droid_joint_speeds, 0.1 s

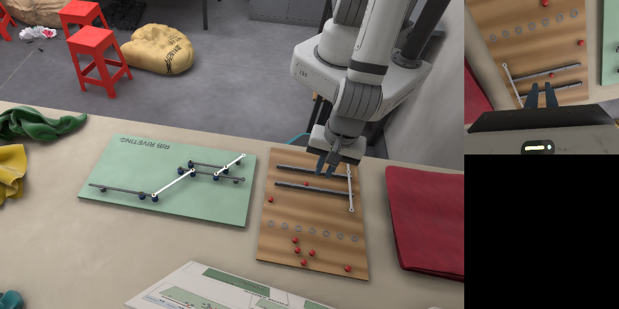R joints -34 31 123 -1 26 4, 421 241 82, 0 0 -100, 50 -87 0, 13. Torso joints 525. Base. Camera 869 408 650, -42 -47 -77, -76 65 2

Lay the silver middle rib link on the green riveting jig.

[-0.48, 0.07, 0.05, -0.06, -0.05, 0.19, 0.88, -0.001, 0.000, 0.000, 0.00]
